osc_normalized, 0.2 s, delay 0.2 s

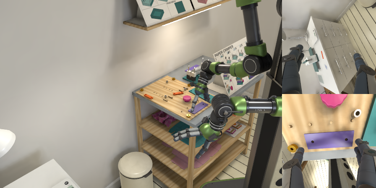R 204 -324 44, 0 0 -100, -80 -60 0, 126, tips 0 -76 145, 12 75 146, -12 75 147. L 416 192 198, 76 -7 -65, -64 6 -76, 126, tips 0 75 145, 12 -74 147, -12 -74 147. Base. Camera 657 1027 996, -6 -85 -52, -99 10 -6

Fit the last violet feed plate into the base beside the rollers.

[0.001, 0.004, -0.073, 0.000, 0.000, 0.000, -1.00, 0.000, 0.000, 0.000, 0.000, 0.000, 0.000, 0.000, 0.000, 0.000, 0.000, 0.000, 0.000, 0.000, 0.000, 0.000, -1.00, 0.000, 0.000, 0.000, 0.000, 0.000, 0.000, 0.000, 0.000, 0.000, 0.000, 0.000, 0.000]
